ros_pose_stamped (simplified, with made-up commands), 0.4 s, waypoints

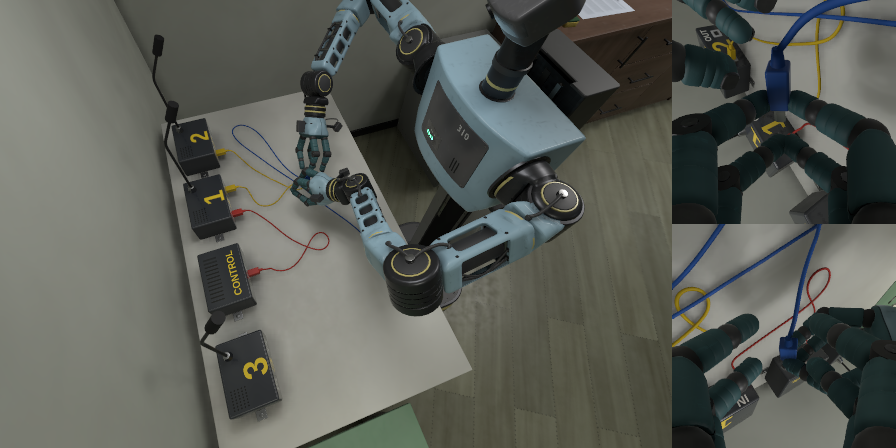R 370 -203 119, 30 64 -71, -28 77 57, 34, tips 19 -25 131, 19 25 131, -19 25 131, -19 -25 131. L 427 -153 106, 51 -65 -56, -20 54 -82, 6, tips 19 8 128, 19 -14 130, -19 -3 130, -19 5 130. Base. Camera 548 380 903, -20 -43 -88, -93 36 3
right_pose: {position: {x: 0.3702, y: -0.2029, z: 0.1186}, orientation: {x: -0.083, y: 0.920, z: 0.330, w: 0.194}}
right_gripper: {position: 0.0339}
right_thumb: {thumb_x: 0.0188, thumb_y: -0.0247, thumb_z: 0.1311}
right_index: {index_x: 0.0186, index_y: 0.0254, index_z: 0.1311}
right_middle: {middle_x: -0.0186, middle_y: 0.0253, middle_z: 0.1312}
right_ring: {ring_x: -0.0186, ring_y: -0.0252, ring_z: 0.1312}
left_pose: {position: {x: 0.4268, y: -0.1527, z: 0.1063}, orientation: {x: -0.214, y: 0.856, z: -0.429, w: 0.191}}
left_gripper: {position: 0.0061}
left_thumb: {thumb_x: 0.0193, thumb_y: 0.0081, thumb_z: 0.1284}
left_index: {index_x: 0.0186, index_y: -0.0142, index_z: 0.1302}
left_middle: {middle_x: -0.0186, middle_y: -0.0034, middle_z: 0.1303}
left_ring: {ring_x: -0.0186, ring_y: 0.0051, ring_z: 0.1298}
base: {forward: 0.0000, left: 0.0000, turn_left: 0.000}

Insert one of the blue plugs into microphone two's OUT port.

right_pose: {position: {x: 0.3713, y: -0.1952, z: 0.1120}, orientation: {x: -0.088, y: 0.910, z: 0.366, w: 0.172}}
right_gripper: {position: 0.0227}
right_thumb: {thumb_x: 0.0188, thumb_y: -0.0187, thumb_z: 0.1311}
right_index: {index_x: 0.0186, index_y: 0.0204, index_z: 0.1311}
right_middle: {middle_x: -0.0186, middle_y: 0.0203, middle_z: 0.1312}
right_ring: {ring_x: -0.0186, ring_y: -0.0202, ring_z: 0.1312}
left_pose: {position: {x: 0.4265, y: -0.1522, z: 0.1069}, orientation: {x: -0.214, y: 0.856, z: -0.429, w: 0.191}}
left_gripper: {position: 0.0000}
left_thumb: {thumb_x: 0.0191, thumb_y: -0.0280, thumb_z: 0.1004}
left_index: {index_x: 0.0186, index_y: 0.0368, index_z: 0.0712}
left_middle: {middle_x: -0.0186, middle_y: 0.0433, middle_z: 0.0673}
left_ring: {ring_x: -0.0186, ring_y: -0.0409, ring_z: 0.0709}
base: {forward: -0.0001, left: 0.0000, turn_left: 0.000}
